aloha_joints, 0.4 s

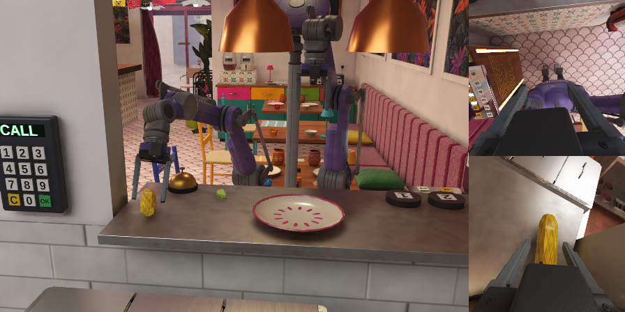R joints 21 32 69 19 52 -49, 690 -375 34, 61 2 -79, 30 -93 21, 62. L joints -25 2 33 -2 86 25, 281 55 207, 0 0 -100, 0 -100 0, 80. Torso joints 327. Camera 1691 -31 440, -95 -12 -28, -12 99 0
[-0.442, 0.038, 0.574, -0.034, 1.499, 0.444, 1.00, 0.362, 0.551, 1.196, 0.335, 0.904, -0.863, 0.77, 0.327]

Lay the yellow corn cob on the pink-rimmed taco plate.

[-0.441, 0.038, 0.574, -0.034, 1.500, 0.443, 1.00, 0.358, 0.566, 1.215, 0.332, 0.902, -0.857, 0.77, 0.327]
